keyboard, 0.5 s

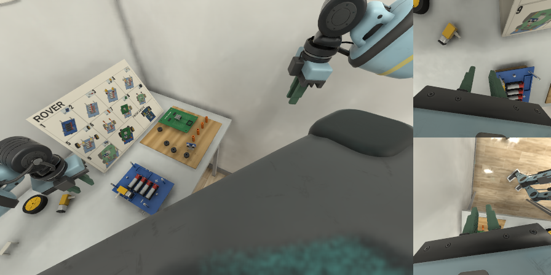R 260 306 375, 0 100 0, -10 0 -100, 19. L -412 513 176, 0 100 0, 77 0 64, 32. Base. Camera 1372, 0 81 59, 100 0 0

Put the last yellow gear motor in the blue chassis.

L> a108 f17 s8 e28 z3
